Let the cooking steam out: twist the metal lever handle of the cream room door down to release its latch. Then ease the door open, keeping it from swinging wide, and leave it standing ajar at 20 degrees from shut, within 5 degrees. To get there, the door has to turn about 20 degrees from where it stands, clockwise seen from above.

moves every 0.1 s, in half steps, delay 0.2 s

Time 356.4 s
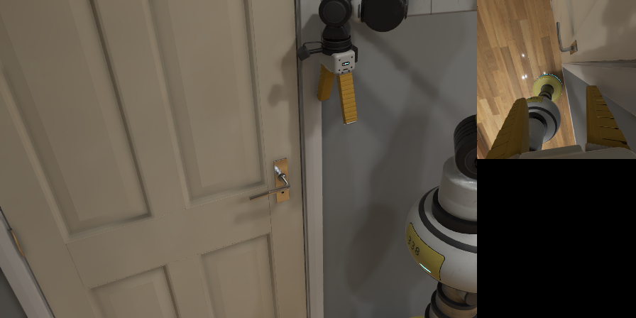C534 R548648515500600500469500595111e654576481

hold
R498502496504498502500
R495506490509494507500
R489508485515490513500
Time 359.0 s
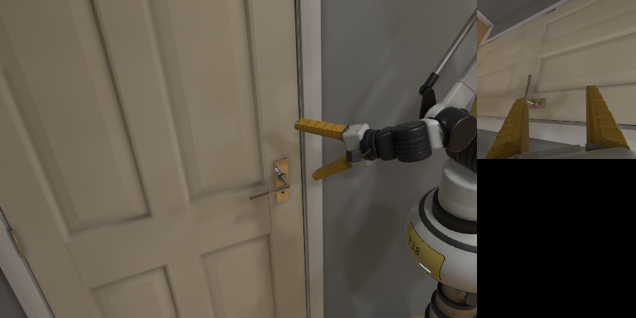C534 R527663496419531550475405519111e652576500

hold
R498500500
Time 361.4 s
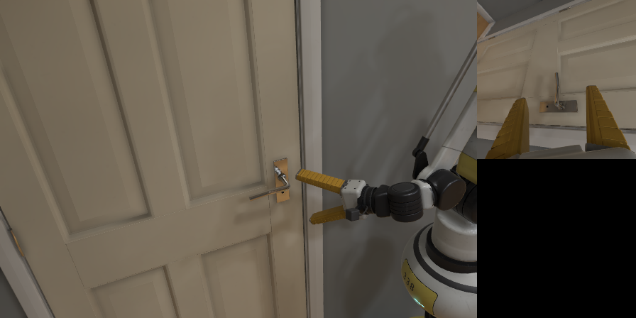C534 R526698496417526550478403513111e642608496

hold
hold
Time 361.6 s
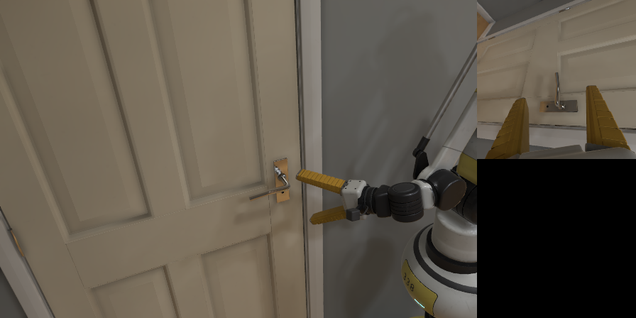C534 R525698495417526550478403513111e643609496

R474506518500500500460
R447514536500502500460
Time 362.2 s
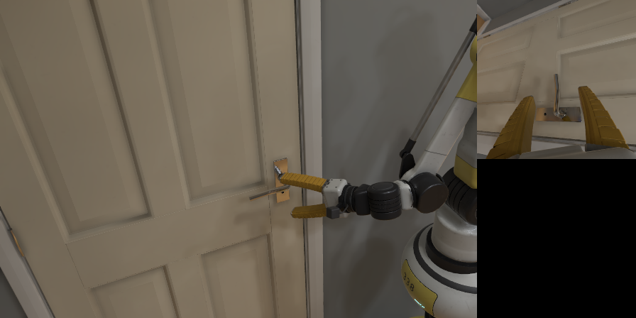C534 R513701503417525550478403513075e630607489

R453512532
R470508520
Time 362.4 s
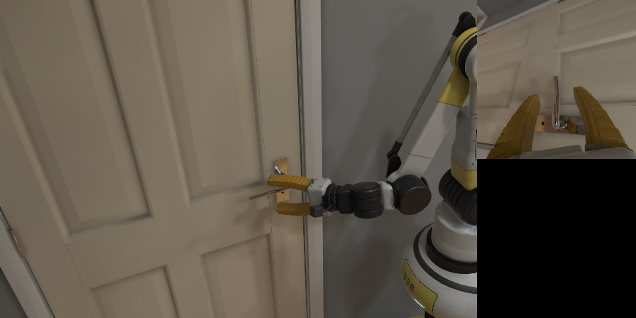C534 R505704508418525551478403513071e619608487

R485504507
hold
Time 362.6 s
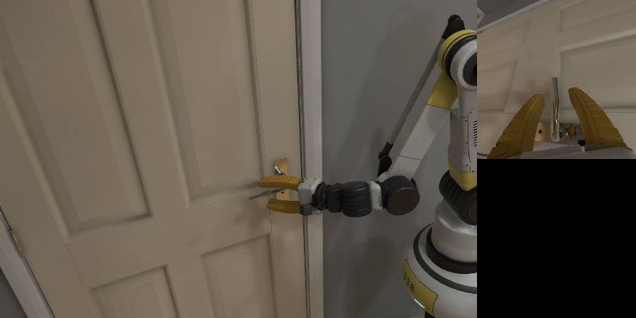C534 R500705512418525551479403513042e612609486

R500500500
R500500500500500500460
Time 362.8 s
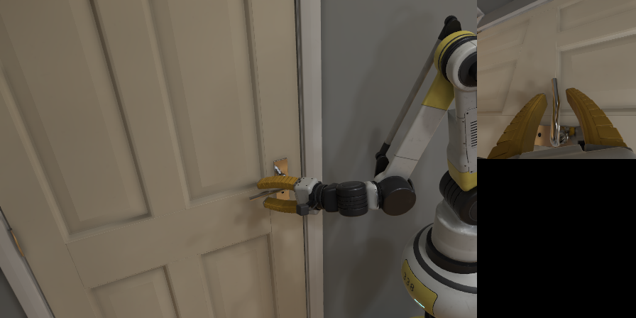C534 R499705512418525551479403513041e610609486

R500500500500500500460
R500500500500500500460
R500500500500500500461
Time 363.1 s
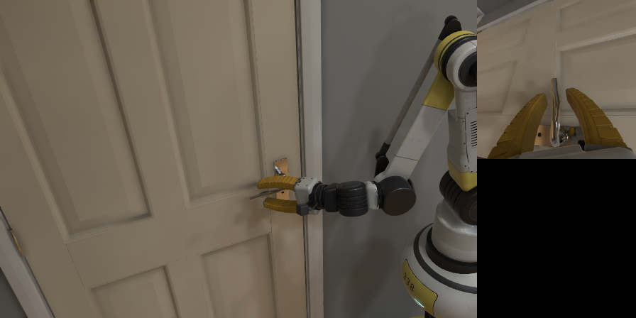C534 R499705512418525551479403513041e610609486

hold
hold
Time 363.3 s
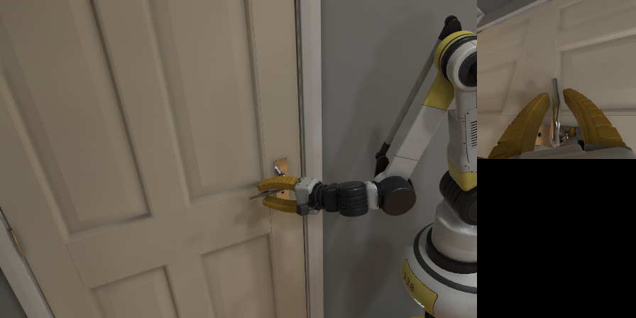C534 R499705512418525551479403513018e610609486

R498500502500500498500
hold
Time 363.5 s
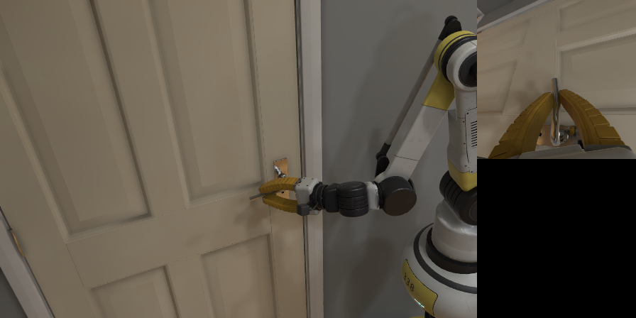C534 R500705512418525551479403514012e610609486

hold
R498506502503500488500
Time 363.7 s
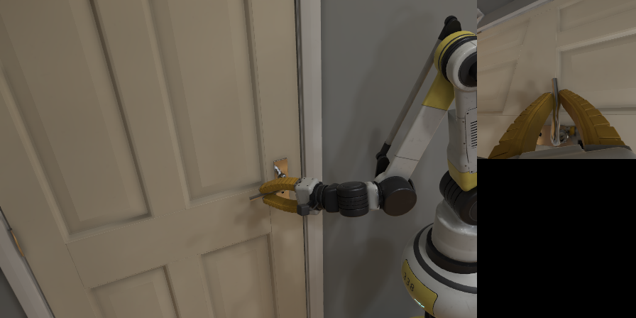C534 R500705512418525551479403514012e610609486

R498514502508500477500
R500520502511500469500
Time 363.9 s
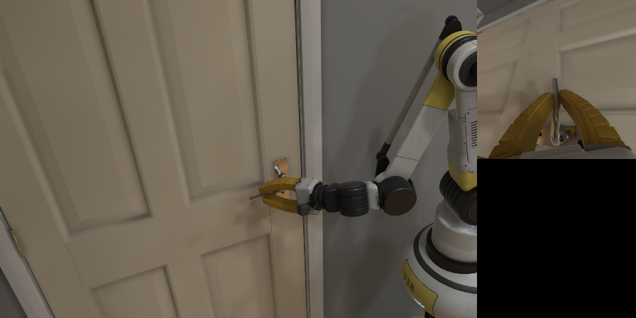C534 R500705512418525551479403514012e611609486

R502522502511500465500
R504524504513500463500
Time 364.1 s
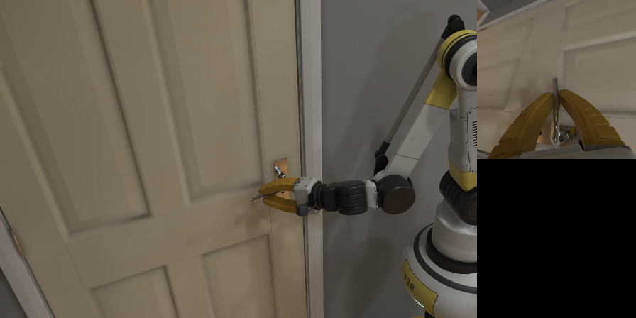C534 R500707512420530552471405512012e612609487

R504524504513500461500
R506522504511500461500
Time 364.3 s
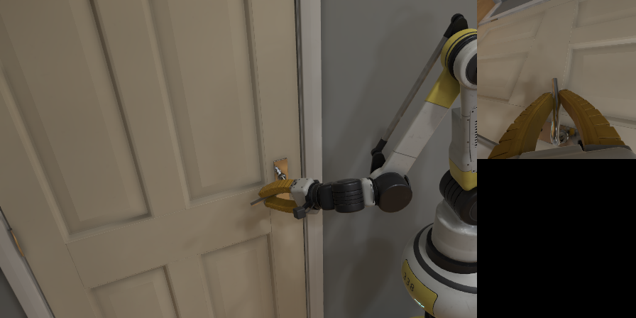C534 R500709512424538553460409508012e614608487

R508522505511500463500
R508518505511500469500
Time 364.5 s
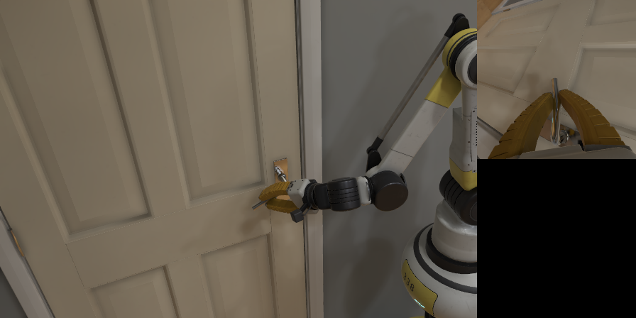C534 R500712512430545555448415503012e615608487

R506514504508500475500
R504508500505502484500
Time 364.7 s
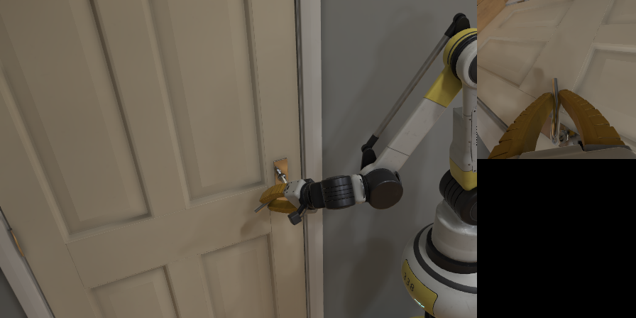C534 R501714512436552557437422500012e615608487

R502504494
R503502482500504498500
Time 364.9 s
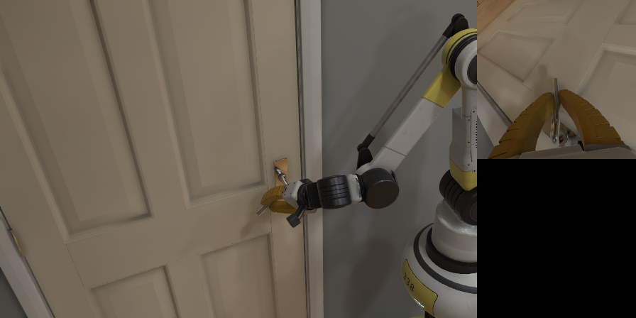C534 R502715513441556558430428498012e614608486

R504500472500506500500
R503496464497506508500
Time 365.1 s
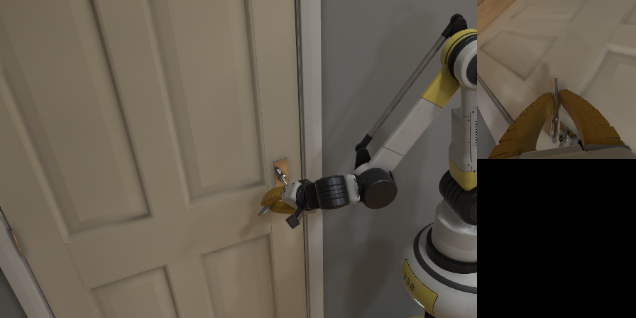C534 R502716512442556559429430498012e614608486

R501492458495506516500
R500488452494506522500
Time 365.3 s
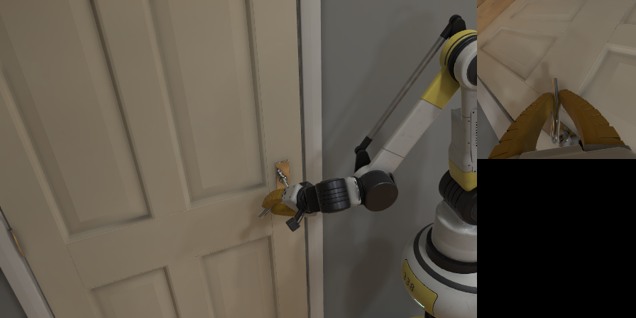C534 R503716509444556560429429500012e613609485

R500484446494508526500
R501484440494508528500
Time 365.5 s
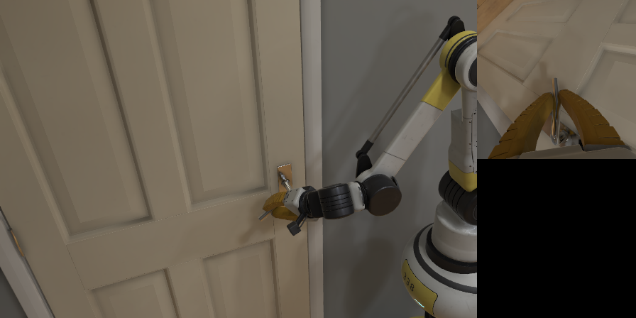C534 R503715505442554561434425503012e613609484

R501484440494508528500
R499484438494510526500
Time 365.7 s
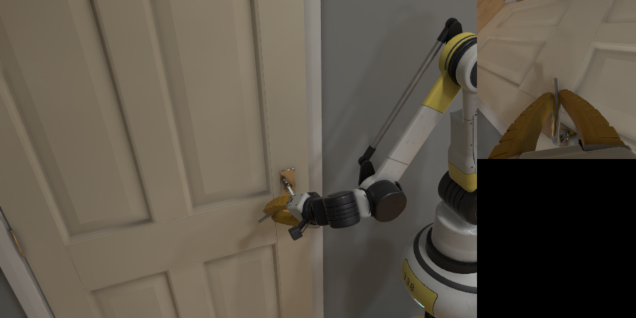C534 R504713499439549562442419507012e612609483

R499484436496510524500
R499486436498510522500
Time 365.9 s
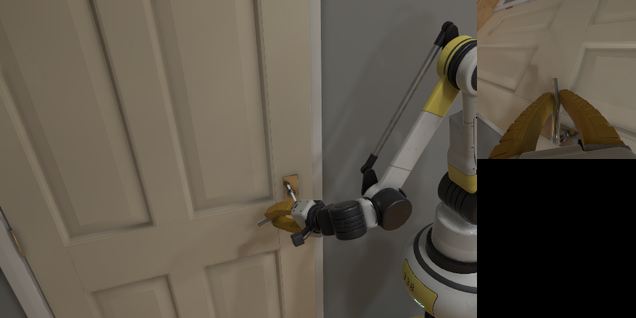C534 R504711492436543563452413511011e610610480

R499488438499508518500
R497490438499508516500
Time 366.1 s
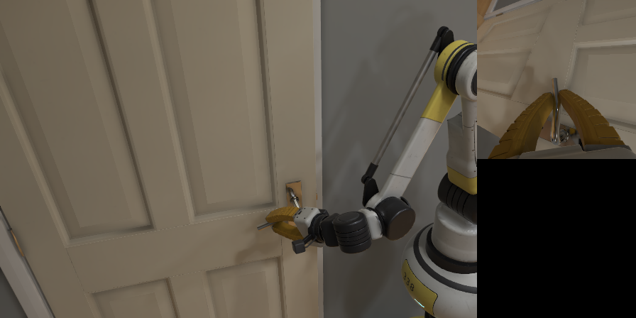C534 R504709485435538566461409515012e607611477

R497490440499508514500
R497492442499508510500
